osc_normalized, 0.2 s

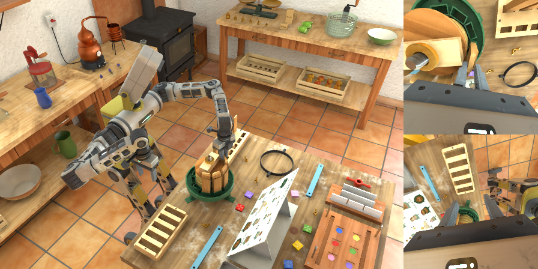R 340 -292 352, 0 0 -100, -100 0 0, 58. L 509 81 216, 1 0 -100, 32 95 0, 17. Base. Camera 1005 -924 1358, -39 63 -67, 86 50 -3

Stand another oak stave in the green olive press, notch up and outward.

[0.000, 0.000, 0.000, 0.000, 0.000, 0.000, -0.06, -0.003, 0.001, 0.127, 0.001, 0.001, 0.013, 0.69, 0.000, 0.000, 0.000]
